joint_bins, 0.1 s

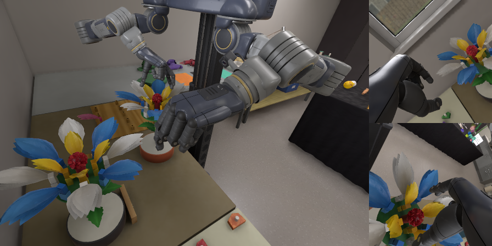R joints 23 79 -78 110 110 -75 -54, 278 39 344, 7 11 -99, -71 70 3, 96, tips 15 -11 123, 23 103 125, 6 105 126, -10 40 66, -21 39 59. L joints 87 83 -77 92 107 -51 -28, 522 380 405, 31 -15 -94, -84 41 -35, 19, tips 15 -23 125, 15 -71 126, 7 -44 75, -10 -40 66, -21 -39 59. Torso joints 718. Base. Camera 701 549 625, -63 -53 -57, -68 73 9

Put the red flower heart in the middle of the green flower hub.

135 133 133 137 136 126 132 255 128 128 128 128 128 128 128 128 128 128 128 128 128 128 128 128 128 128 128 128 128 128 50 128 128 128 128 128 128 128 128 128 128 128 128 128 128 128 129 128 128 128
